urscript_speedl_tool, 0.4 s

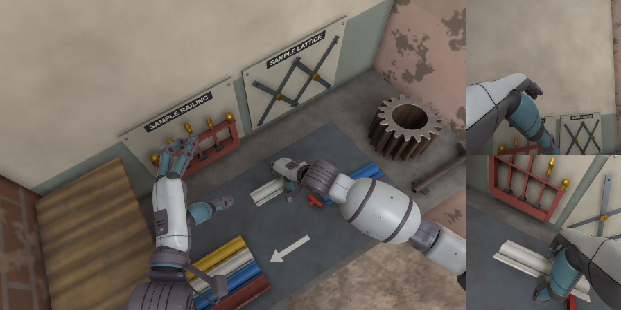R 24 961 430, -14 99 -3, -47 -4 88, 30, tips 24 24 136, 24 92 136, 9 56 79. L -130 490 253, 38 54 75, 43 62 -66, 119, tips 21 14 152, 30 -130 154, 6 -130 154. Camera 1017, -14 85 50, 99 16 0

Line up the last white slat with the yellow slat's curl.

speedl(in_tool([0.188, -0.105, 0.056, -0.01, -0.01, -0.02]), a=5) # right
rq_move(224) # right
set_thumb([0.000, 0.000, 0.000]) # right
set_index([0.000, 0.000, 0.000]) # right
set_middle([0.000, 0.000, 0.000]) # right
speedl(in_tool([0.000, 0.000, 0.000, 0.00, 0.00, 0.00]), a=5) # left
rq_move(0) # left
set_thumb([0.000, 0.000, 0.000]) # left
set_index([0.000, 0.000, 0.000]) # left
set_middle([0.000, 0.000, 0.000]) # left
